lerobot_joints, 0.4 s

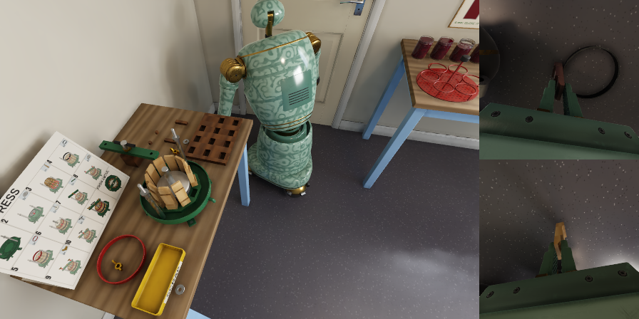R joints 35 25 -78 59 27 -42 -103, 300 -217 137, 1 0 -100, 0 -100 0, 9. L joints 27 20 -56 53 25 -39 -16, 300 229 124, 1 -2 -100, 95 31 0, 16. Torso joints 14. Base. Camera -857 662 1628, 56 -22 -80, -44 -90 -6
{"right_j1.pos": 35.0, "right_j2.pos": 25.4, "right_j3.pos": -78.1, "right_j4.pos": 59.4, "right_j5.pos": 26.7, "right_j6.pos": -42.3, "right_j7.pos": -102.6, "right_grip.pos": 8, "left_j1.pos": 26.5, "left_j2.pos": 20.5, "left_j3.pos": -55.9, "left_j4.pos": 52.9, "left_j5.pos": 25.0, "left_j6.pos": -39.0, "left_j7.pos": -16.4, "left_grip.pos": 14, "t1.pos": 14.4, "forward.pos": 0.0, "left.pos": 0.0, "turn_left.pos": 0.0}

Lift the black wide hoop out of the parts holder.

{"right_j1.pos": 35.0, "right_j2.pos": 25.4, "right_j3.pos": -78.1, "right_j4.pos": 59.5, "right_j5.pos": 26.7, "right_j6.pos": -42.3, "right_j7.pos": -102.6, "right_grip.pos": 0, "left_j1.pos": 26.6, "left_j2.pos": 20.4, "left_j3.pos": -56.0, "left_j4.pos": 52.7, "left_j5.pos": 25.1, "left_j6.pos": -38.8, "left_j7.pos": -16.5, "left_grip.pos": 41, "t1.pos": 14.4, "forward.pos": 0.0, "left.pos": 0.0, "turn_left.pos": 0.0}
